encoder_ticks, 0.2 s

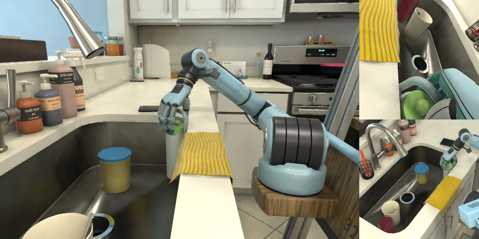R joints 101 98 125 125 -57 91 -26, 543 -279 212, 0 -1 -100, 54 84 -1, 53, tips 18 17 124, 19 84 125, 2 84 125, -14 75 121, -28 78 109. Torso joints 482. Camera 477 525 452, 7 -96 -26, -100 -8 0
3197,3163,3475,3475,1396,3082,1754,53,18,17,124,19,84,125,2,84,125,-14,75,121,-28,78,109,482

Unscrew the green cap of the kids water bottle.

3158,3169,3477,3435,1453,3152,1637,38,17,59,109,20,54,119,5,66,121,-11,71,121,-28,77,109,480
